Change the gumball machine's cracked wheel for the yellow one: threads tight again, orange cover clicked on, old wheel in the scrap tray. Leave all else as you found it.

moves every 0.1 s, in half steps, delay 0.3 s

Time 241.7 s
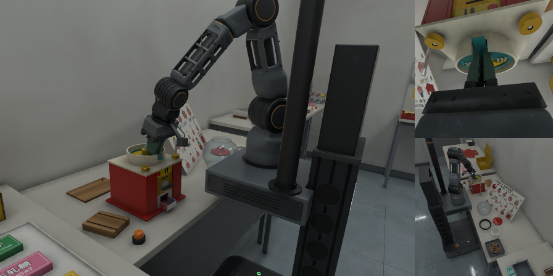C517 R458571450469593521444500417005e530467463

R500502500500498500508
hold
R502502501500500500500
hold
R500500500
hold
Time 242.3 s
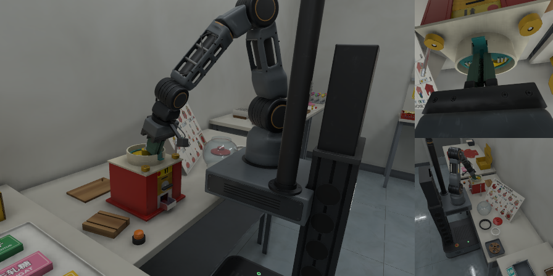C517 R458571450469593521445500417008e530467463

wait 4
R500476500
R499452502500500500519
R498434506
R496430518498496499500
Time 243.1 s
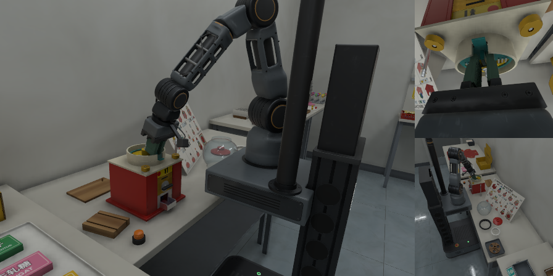C517 R459571450469593521444500417013e530467463

R507438543498492496500
R520454572496488495500
R535472588496486495500
R547484592496484492500
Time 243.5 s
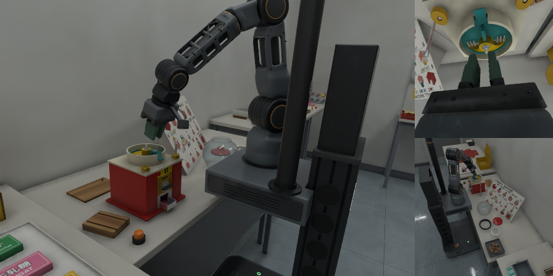C517 R458558452469593519446500416023e538465467

R556496594496484492500
R560502595498484493500
R564508590498484493500
R565512589497484490500
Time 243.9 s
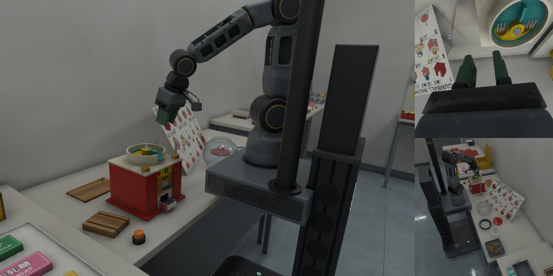C517 R466552471472595513456499410032e552463472

R566516587497484490500
R570518585499484492500
R573520585499484492500
R574524583499484492500
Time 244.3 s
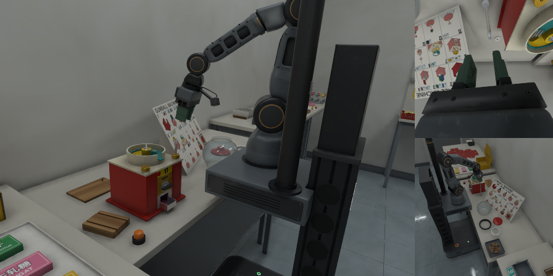C517 R480554490476597508467499406032e563464470

R574526581500482490500
R575528579500482490500
R577530577500484490500
R577532577500484490500
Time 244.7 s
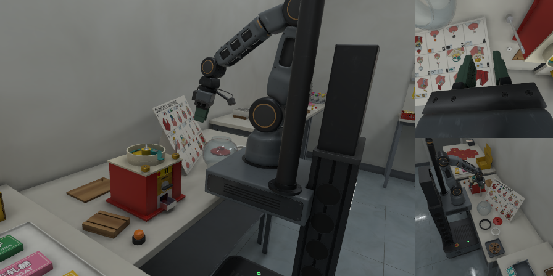C517 R495558508480598504478499402032e564465464

R581534576500484490500
R580538573500484490500
R581540568500484490500
R581544566500484490500
